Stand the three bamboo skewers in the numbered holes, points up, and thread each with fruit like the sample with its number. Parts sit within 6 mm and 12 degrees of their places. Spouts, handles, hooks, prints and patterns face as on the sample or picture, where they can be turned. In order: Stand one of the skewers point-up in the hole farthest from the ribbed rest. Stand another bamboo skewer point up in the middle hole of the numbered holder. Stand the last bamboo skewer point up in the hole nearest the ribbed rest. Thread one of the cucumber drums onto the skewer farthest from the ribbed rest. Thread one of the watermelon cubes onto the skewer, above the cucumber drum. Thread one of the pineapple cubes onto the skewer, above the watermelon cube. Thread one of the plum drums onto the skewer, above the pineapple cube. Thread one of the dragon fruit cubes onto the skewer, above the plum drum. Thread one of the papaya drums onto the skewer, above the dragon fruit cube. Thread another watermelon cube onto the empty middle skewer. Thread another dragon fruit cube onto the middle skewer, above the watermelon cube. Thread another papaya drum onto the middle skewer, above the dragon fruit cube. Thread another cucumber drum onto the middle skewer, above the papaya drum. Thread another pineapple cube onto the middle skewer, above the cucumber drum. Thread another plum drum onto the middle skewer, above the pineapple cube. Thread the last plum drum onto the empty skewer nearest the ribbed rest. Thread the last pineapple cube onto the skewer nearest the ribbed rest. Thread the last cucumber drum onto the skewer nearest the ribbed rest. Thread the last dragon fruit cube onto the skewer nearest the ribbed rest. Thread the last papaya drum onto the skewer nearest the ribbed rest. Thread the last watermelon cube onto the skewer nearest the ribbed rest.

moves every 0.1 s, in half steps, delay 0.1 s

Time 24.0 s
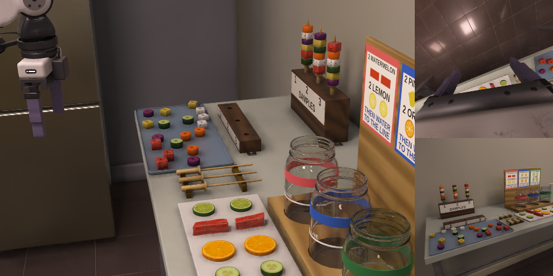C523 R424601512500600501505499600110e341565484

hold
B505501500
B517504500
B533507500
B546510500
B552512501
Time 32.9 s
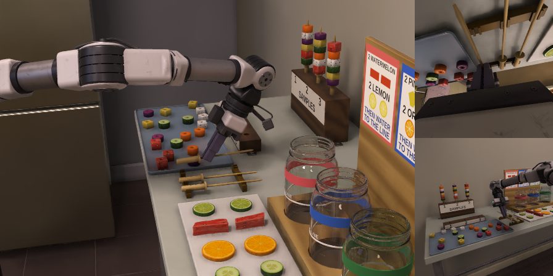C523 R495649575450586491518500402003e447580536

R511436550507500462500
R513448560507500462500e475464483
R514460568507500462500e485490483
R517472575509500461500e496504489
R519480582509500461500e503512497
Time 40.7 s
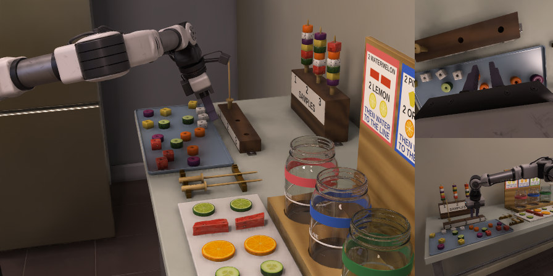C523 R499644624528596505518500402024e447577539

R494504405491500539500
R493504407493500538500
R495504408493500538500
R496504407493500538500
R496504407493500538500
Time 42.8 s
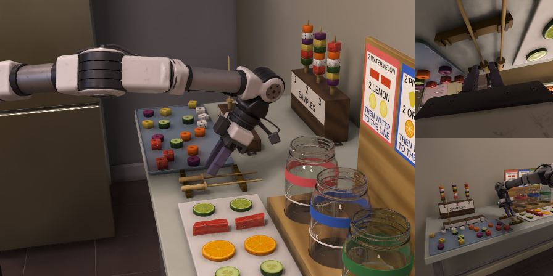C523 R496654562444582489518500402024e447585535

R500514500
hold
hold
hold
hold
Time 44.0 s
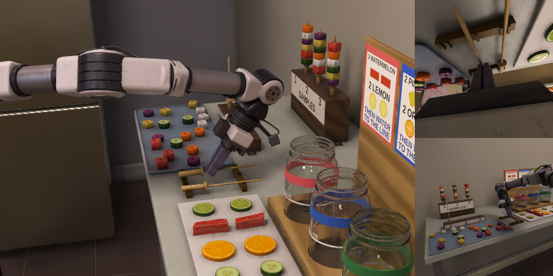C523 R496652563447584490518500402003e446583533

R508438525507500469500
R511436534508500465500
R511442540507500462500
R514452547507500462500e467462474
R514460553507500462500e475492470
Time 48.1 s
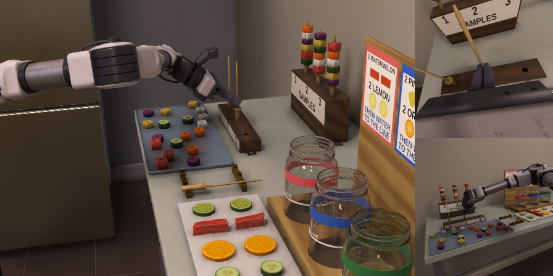C523 R517640641580558515518500402003e451584546

R500510500
R500510500
R500508500
hold
hold
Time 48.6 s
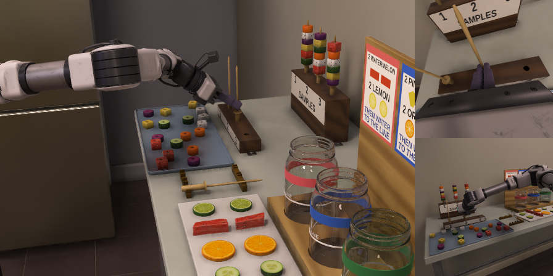C523 R517642641580558515518500402003e452585546

hold
R500500500500500500521
hold
hold
hold
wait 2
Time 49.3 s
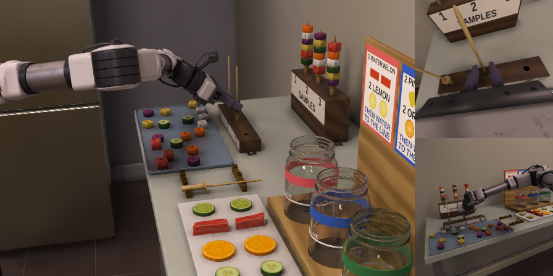C523 R517642641580558515518500402024e452585546

hold
hold
hold
R488500498
R474500494
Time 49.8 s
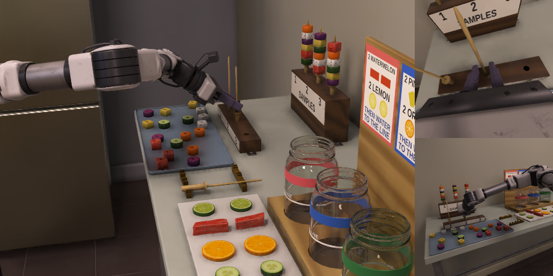C523 R517643641580558515518500402024e452585546

R458498489498500509500
R449500480496500520503
R456500459495500529500
R468504441492500535500e475468454
R481506428493502538500
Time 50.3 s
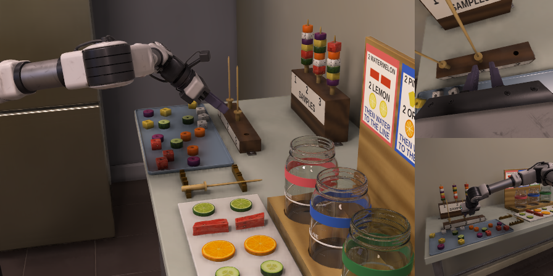C523 R506643633568572512519500402027e448580538

R490506423494502539500
R493506420494500539500
R493504420493500538500
R492504421493500538500
R492504421493500538500
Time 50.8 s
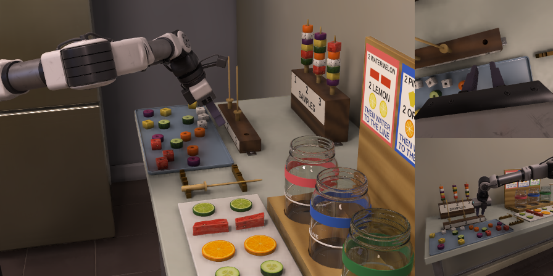C523 R504644614543590508518500402027e442578528

R492506421494500539500
R490506420494500539500
R490506420493500538500
R493504420491500539500
R493504420491500539500
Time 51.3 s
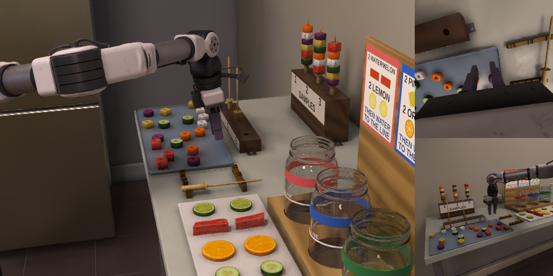C523 R501645591505600501518500402027e438580522

R492504421493500538500
R492504421493500538500
R492504421493500538500
R493504420491500537500
R491504418492500535500e515506517
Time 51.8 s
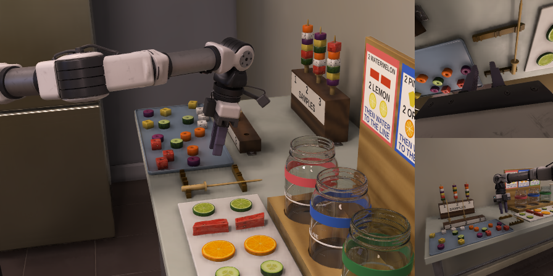C523 R500646570471596495518500402027e440583523

R491508418491500537500e517498527
R490510423492500535500e519490534
R494512441493500531500e521496538
R496512463495502522500e521500535
R500508484497500513500
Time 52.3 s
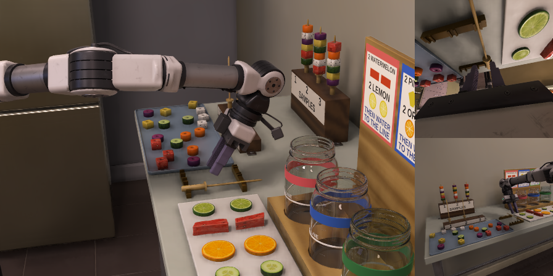C523 R498648553447584490518500402027e444582529

R499502494
hold
hold
R500512500
R500526500
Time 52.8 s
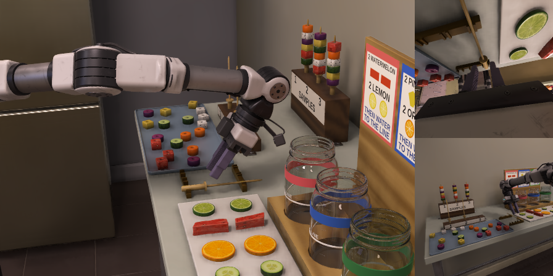C523 R498649552444582489518500402027e446583532

R500542500
R500546500500502500473
R500532500
hold
R500502500
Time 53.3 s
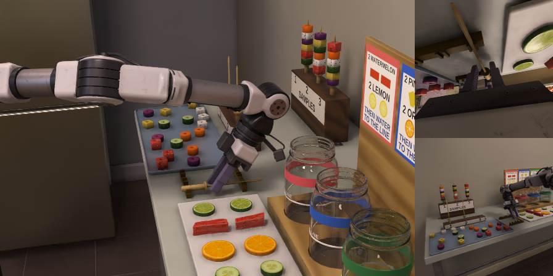C523 R498658552443582490517500402019e446588532

hold
hold
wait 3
R500488500
R502476501500500497500
R502468504501500493500
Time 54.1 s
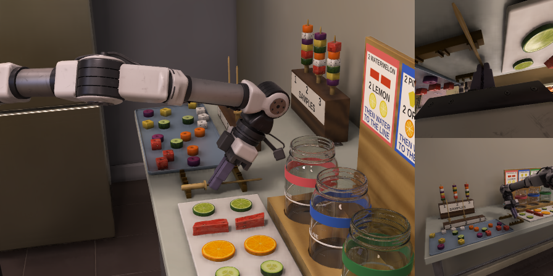C523 R498656552444582490517499402003e446586532

R502464507503500487500
R506452512506500477500
R508442519506500467500
R508442525507500462500
R512446530507500462500
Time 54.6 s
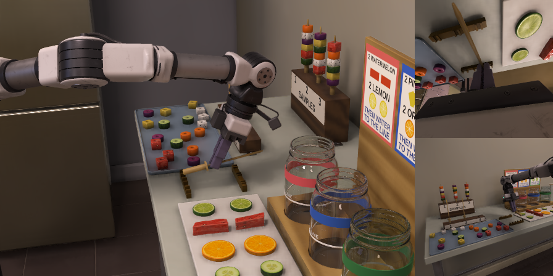C523 R499644555462592493518500402003e440576526

R515454535506500464500e462470467
R516460541506500464500e468494464
R518468545507500462500e473508463
R519474549507500462500e476500473
R523480554507500462500e485512477
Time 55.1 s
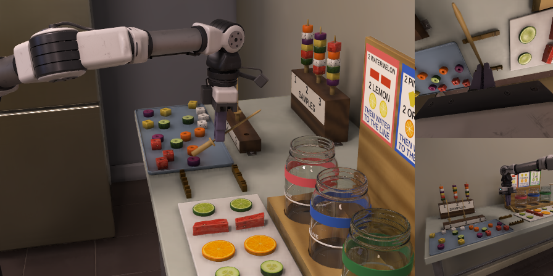C523 R503633566495600499517500402003e431570517

R523486560507498462500e491518482
R524492563507500462500e495508491
R525494564506500461500e497498497
R526494567506500461500
R526496567507500462500
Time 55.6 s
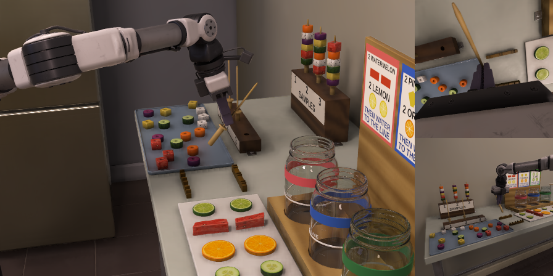C523 R510630584533594505518499402003e429571514

R527496565507500462500
R525494564507498462500
R524494566506498461500
R526494567506500461500
R526494567507500462500
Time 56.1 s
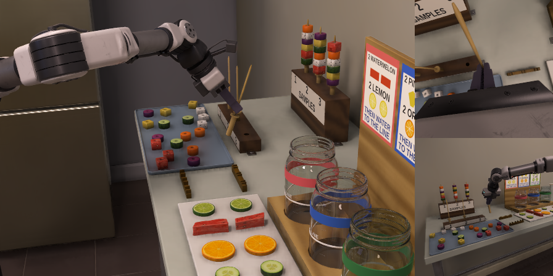C523 R517629601563577511518499402003e432571518

R524496566507500462500
R520504558506500467500
R518514548505500471500
R512522533504498483500
R506524518
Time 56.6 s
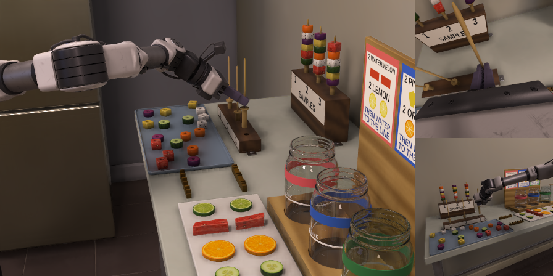C523 R521631615580558514518500402003e439577523

R502516504
hold
hold
hold
R500502500
R502506501
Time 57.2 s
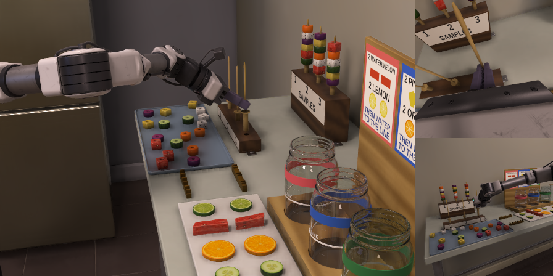C523 R522633616581557515518500402003e441581524

R502510501
R503510500
R501510498
R500512500e502500504
R500512500
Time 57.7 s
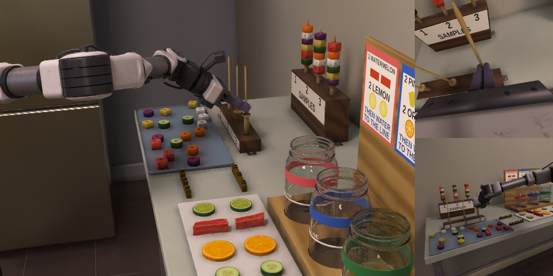C523 R522636616581557515518500402003e441582525

R500510500
R500510500
R500512500
R500512500
R500510500
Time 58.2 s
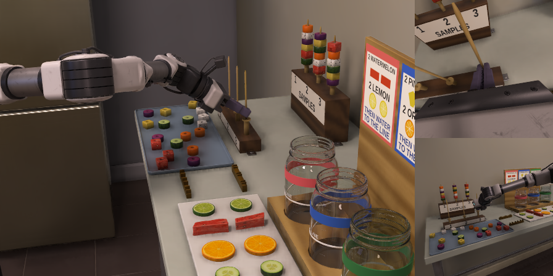C523 R522639616581557515518500402003e441583525

R500510500
R500512500
R500512500
R500510500
R500508500
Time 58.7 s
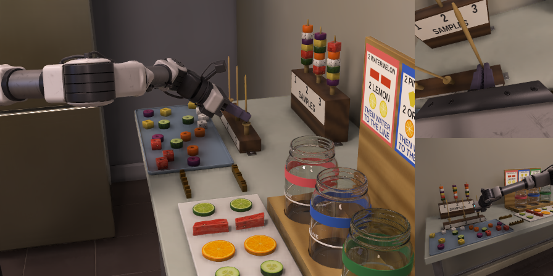C523 R522642616581557515518500402003e442586525

hold
hold
hold
R500500500500500500521
hold
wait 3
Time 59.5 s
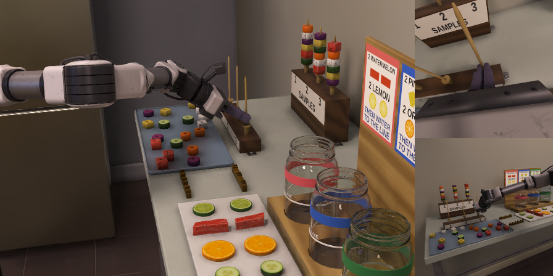C523 R522643616581557515518500402008e442586525

hold
hold
hold
hold
hold
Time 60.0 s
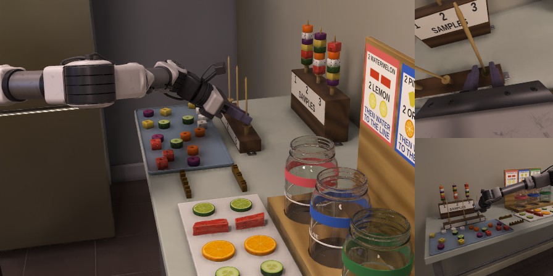C523 R522643616581557515518500402024e442586525

R486498499
R468498498500500500521
R446498500498502506500e492482494
R430502513497502513500e497474503
R427506546496500520500e515476530
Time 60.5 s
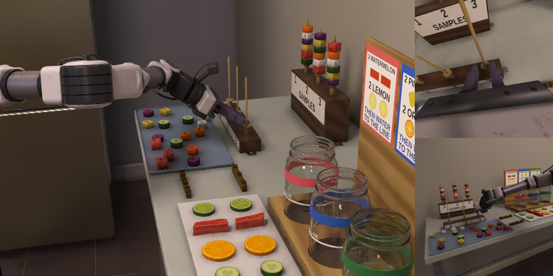C523 R514642616579559514518499402039e441584524

R430512577497500523500e533488560
R436514595496500525500e543494581
R438514599496500525500e542500591
R438512599496500525500e538504593
R439512597496500525500e533506596
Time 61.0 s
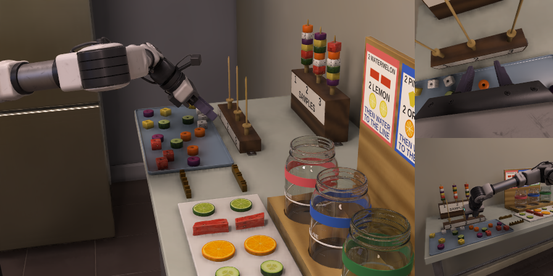C523 R498645634567573512518500402045e448582539

R444516591497500523500e525506593
R449518582496500520500e520512583
R462516559497500516500
R478514536498500512500
R490510515
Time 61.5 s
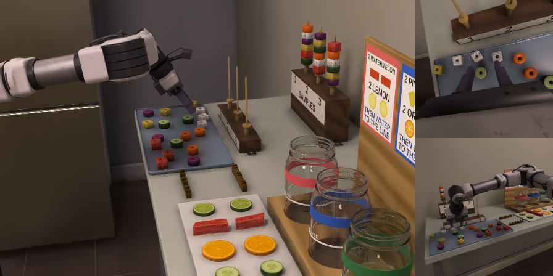C523 R483649657551586509518499402045e455585563

hold
hold
hold
R500510500
R499522502
R499534502
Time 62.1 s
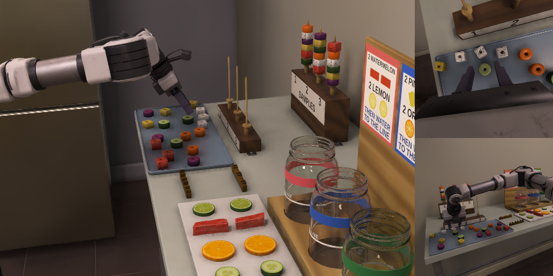C523 R482651658549587509518500402045e455586563

R502538501500500500481
R500528500
R500512500
hold
hold
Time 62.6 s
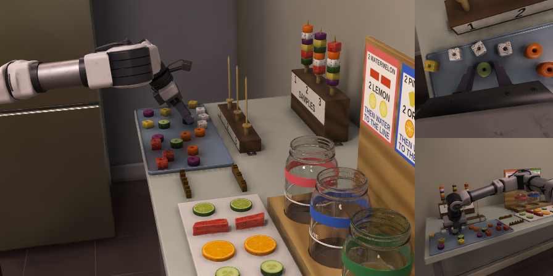C523 R482658659549586509518500402037e456589564

hold
hold
R500500500500500500495
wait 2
R500490500
R501474498
R504450501
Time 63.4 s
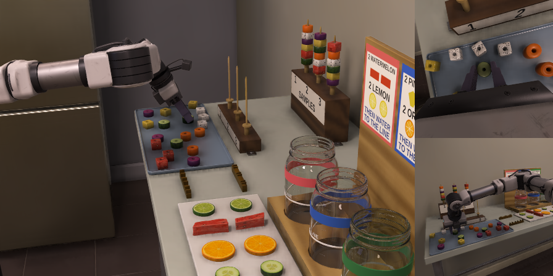C523 R482656659549587509518500402030e456588564

R509428502
R521414506
R535406508
R544406512
R548408513
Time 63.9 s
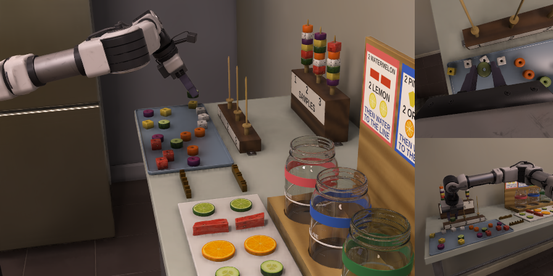C523 R487636660549587509518500402030e454580564

R553410514
R553412514
R550420515
R547432512
R537454509
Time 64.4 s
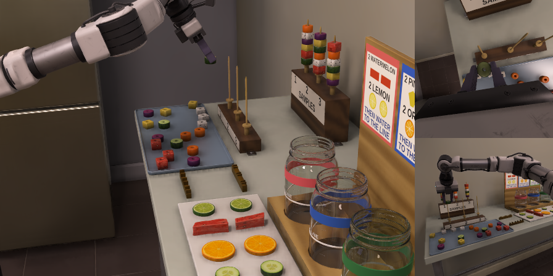C523 R501613664549587509518500402030e452572569

R525474507
R512488504
R504496501
hold
hold
R516502503
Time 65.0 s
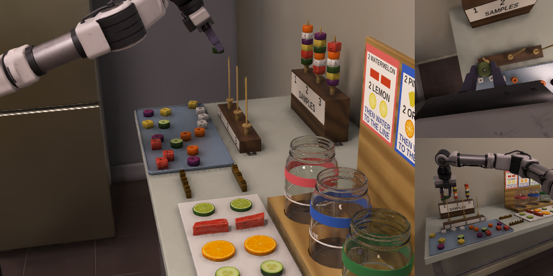C523 R505608665549587509518500402030e452570573

R531504507
R535508508
R529512505
R519516502
R507520501
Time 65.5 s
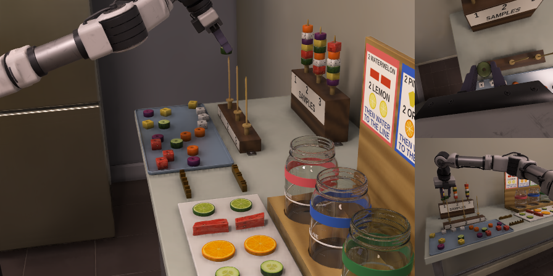C523 R512610666549587509518500402030e452572576

R500522500
R500528500
R500542500
R500560500
R500578500
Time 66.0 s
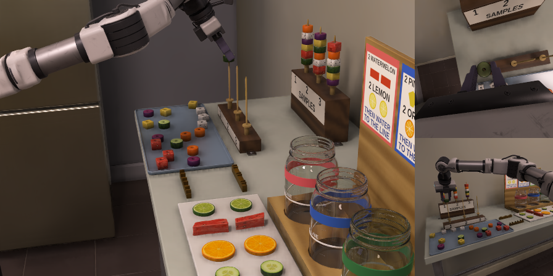C523 R512616666550586509518500402030e453575576

R501588498
R501592498
R500586500
R500570500
R500552500
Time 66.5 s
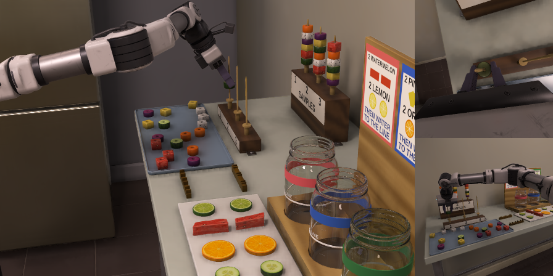C523 R512638666550586509518500402030e456585574

R500536500
R500526500
R500516500
hold
hold
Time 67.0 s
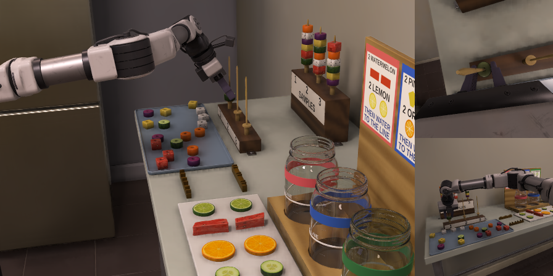C523 R512644666550586509518500402030e456587574

R500508500500500503515
R500504500
hold
hold
hold
hold
